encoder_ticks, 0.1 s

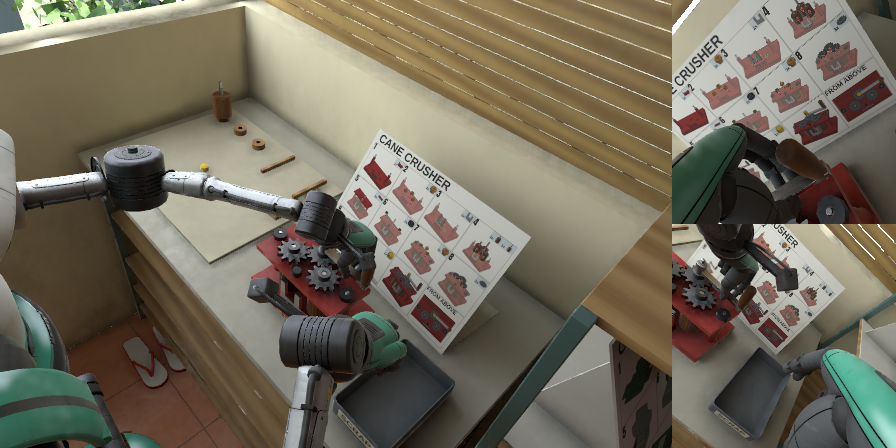R joints 68 89 -38 129 85 -75 32, 432 -289 263, 0 1 -100, 98 18 0, 96, tips 15 -12 123, 23 106 124, 6 106 125, -10 40 66, -21 39 60. L joints 91 -1 -78 64 42 -86 66, 616 -89 157, 0 6 -100, -100 -7 0, 11, tips 15 -33 124, 24 -59 125, 6 -59 125, -10 -40 60, -21 -40 55. Torso joints 230. Base. Camera 159 -502 846, 51 52 -68, 77 -63 9
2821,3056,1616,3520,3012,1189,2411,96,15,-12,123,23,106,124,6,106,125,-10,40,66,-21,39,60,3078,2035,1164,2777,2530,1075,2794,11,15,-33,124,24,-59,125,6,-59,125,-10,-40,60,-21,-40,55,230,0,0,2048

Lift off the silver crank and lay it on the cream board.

2821,3057,1616,3521,3013,1190,2411,96,15,-12,123,23,106,124,6,106,125,-10,40,66,-21,39,60,3074,2045,1174,2791,2530,1078,2810,0,17,-54,116,22,-49,121,5,-49,120,-10,-41,58,-21,-40,54,230,0,0,2048
